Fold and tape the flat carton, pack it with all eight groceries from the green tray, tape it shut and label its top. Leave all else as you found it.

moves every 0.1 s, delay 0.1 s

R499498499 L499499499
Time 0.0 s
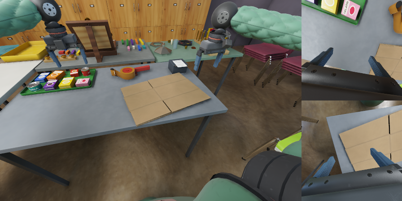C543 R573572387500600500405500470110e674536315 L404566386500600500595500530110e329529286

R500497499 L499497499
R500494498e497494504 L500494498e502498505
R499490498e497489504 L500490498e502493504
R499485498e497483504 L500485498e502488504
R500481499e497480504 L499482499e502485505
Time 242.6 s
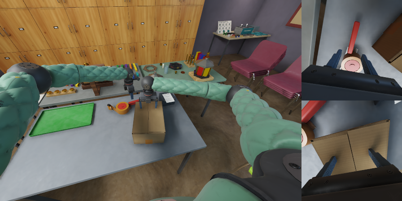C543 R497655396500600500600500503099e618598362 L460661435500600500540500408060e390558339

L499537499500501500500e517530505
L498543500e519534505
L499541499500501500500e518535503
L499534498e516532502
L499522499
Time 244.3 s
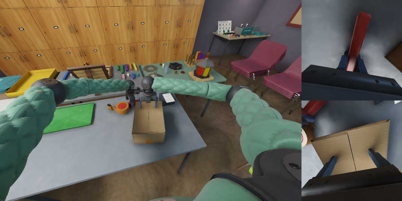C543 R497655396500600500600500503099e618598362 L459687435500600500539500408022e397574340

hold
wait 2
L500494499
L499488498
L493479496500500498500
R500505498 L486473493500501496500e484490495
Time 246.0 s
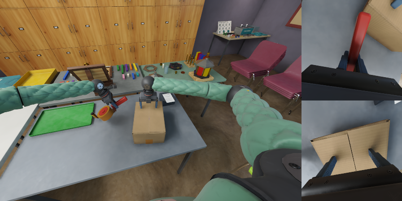C543 R498655396500600500600500503099e620598361 L437658398547588502530487406022e339566301

L502477448500502486500e470512459
L507477449501502486500e475512462
L512478448501502486500e477514461
L515478450501502486500e482516465
L519479451501502486500e485517467
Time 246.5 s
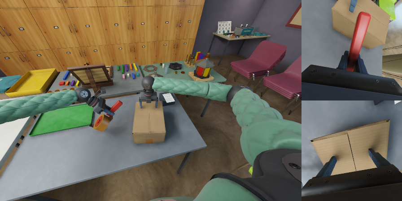C543 R498655396500600500600500503099e620598362 L441646372568573503523482404022e324571278

L523479451501502485500e488517470
L527478453501502485500e491519473
L530479455501502486500e493519477
L533479458501501486500e497519483
L536478460501501485500e499521486
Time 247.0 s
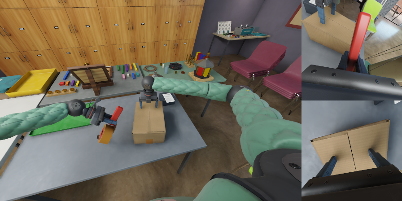C543 R498655397500600500600500503099e620598362 L455635348585552503516480403022e318579262

L540478464502501485500e503525492
L543479469502501486500e507528500
L546480474502501486500e512532507
L549480478501501485500e516535513
L553480484501501485500e521542518
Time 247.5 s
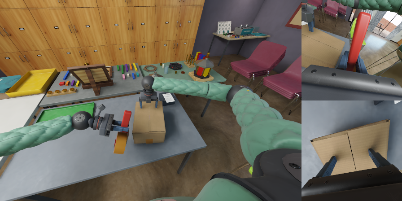C543 R498655397500600500600500503099e619598362 L478624332596526503509481402022e321594262

L552483492502501485500e527547522
L551483498502501486500
L545485503501500487500
L535488504501500490500
L522492503501500493500
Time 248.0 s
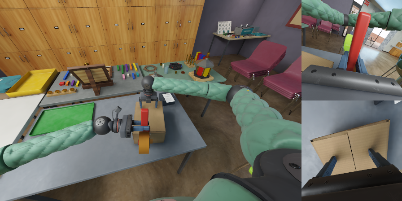C543 R498655397500600500600500503099e619598362 L502617331600503503503483402022e336616272

R500506498 L511496502
L503498500
hold
hold
L500498499499500500500
hold
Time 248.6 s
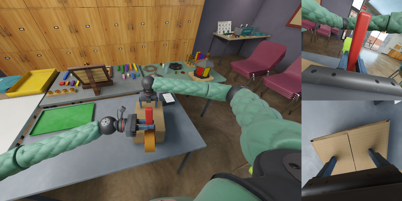C543 R498655397500600500600500503099e619598362 L505616332600500503503483402022e338620273

L499499504e502502501
L496500512500502500500e505505503
L495501518e507506505
L497501519499501499500e508506506
L498500517
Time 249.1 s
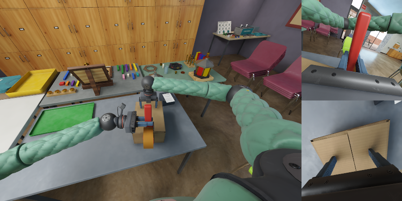C543 R498655397500600500600500503099e619598362 L504617339600500500500483402022e340621275

L499499513
L499499508
hold
hold
hold
L500498502
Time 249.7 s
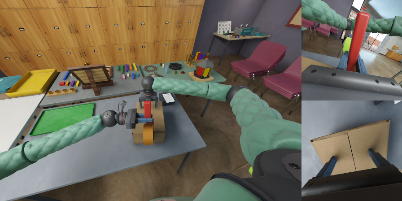C543 R498655397500600500600500503099e619598362 L503618343600499500500480402023e341622276

L500498504
hold
L499497501503500500500
hold
hold
L500493499
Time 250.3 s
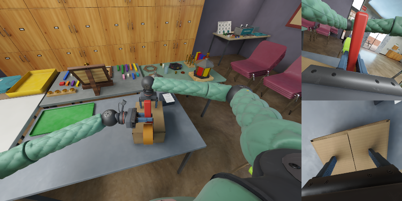C543 R498655397500600500600500503099e619598362 L503618344600499500500480402023e342622277

L500488499
L500483499
L500481499
L500480499e498489508
L499480499
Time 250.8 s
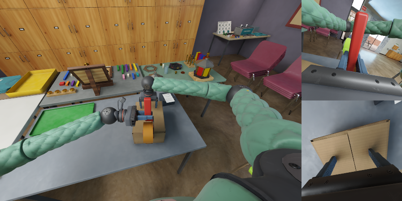C543 R498655397500600500600500503099e619598362 L503611344600499500500481402023e340617279

L499481499
L499483500
L500487505
L500491510
L500496515
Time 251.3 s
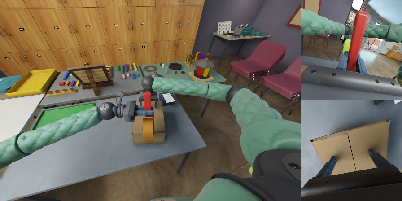C543 R498655397500600500600500503099e619598362 L503604345600500500500481402023e340613283

L499499520
L499500526e515514509
L499500529e517517509
L500499527
L500499521
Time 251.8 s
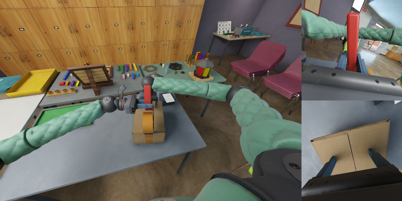C543 R498655397500600500600500503099e619598362 L503603358600500500500480402027e346616287

L500500511
L499501503
hold
L499501499
R500498499
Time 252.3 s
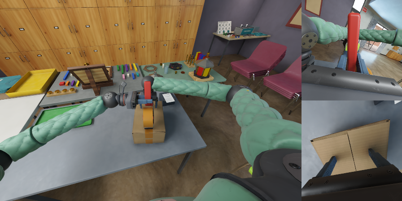C543 R498655397500600500600500503099e619598362 L503603362600499500500481402026e347617289

R502494498500501500500
R507490496500502500500
R520487493
R533487490500501500500
R543491488
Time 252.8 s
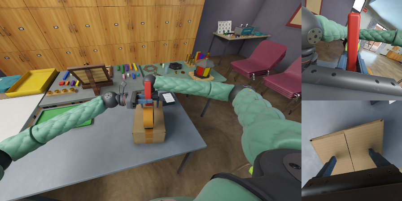C543 R504651394500600500600500501100e627595358 L504603362600499500500481402026e347617288

R545496487
R546498487
R541500488
R528505492
R515511496
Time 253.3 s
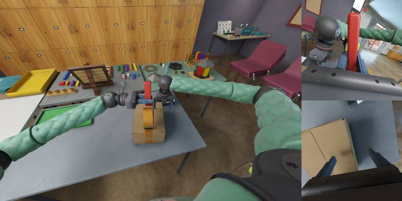C543 R526651389500600500600500501100e645589346 L503603362600500500500482402026e346617288

R505512497
R500509498
R499504499
R500501499
hold
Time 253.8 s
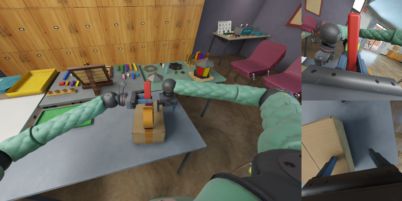C543 R529655388500600500600500501100e647590344 L503603362600499500500481402026e347617288

hold
R500501499
R500502499
R500504499
hold
hold
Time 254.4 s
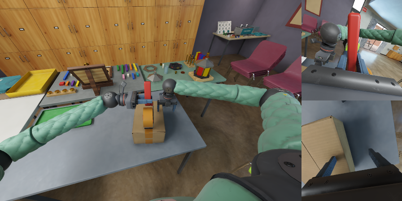C543 R529655388498600500600502501100e647590344 L503603362600500500500482402026e347617289

R500504499
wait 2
L499502509498500500500
R500505499 L499503521495500500500
L499503530492500500500
L499503533491500500500e520510515
